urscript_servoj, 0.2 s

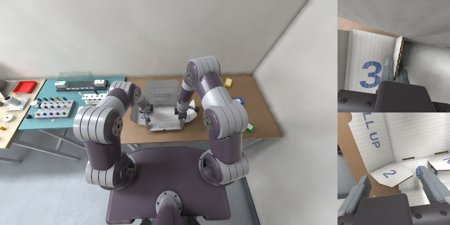R joints -15 41 27 100 3 14 -79, 394 -97 86, -4 0 -100, 100 1 -4, 94. L joints -9 35 65 60 -48 4 58, 488 136 28, 29 1 -96, 3 -100 0, 7. Torso joints 775. Base. Camera 9 -2 853, 49 -2 -87, -3 -100 0
servoj([-0.2619, 0.7069, 0.4732, 1.7533, 0.0547, 0.2450, -1.3728]) # right
rq_move(0) # right
servoj([-0.1507, 0.6091, 1.1406, 1.0480, -0.8454, 0.0729, 1.0112]) # left
rq_move(237) # left
set_torso([0.775])
set_base([0.000, 0.000, 0.0000])

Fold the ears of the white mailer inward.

servoj([-0.2463, 0.7286, 0.4478, 1.7105, 0.0021, 0.2810, -1.3381]) # right
servoj([-0.1518, 0.6202, 1.1362, 1.0449, -0.8459, 0.0751, 1.0089]) # left
rq_move(238) # left
set_base([0.000, 0.000, -0.0002])
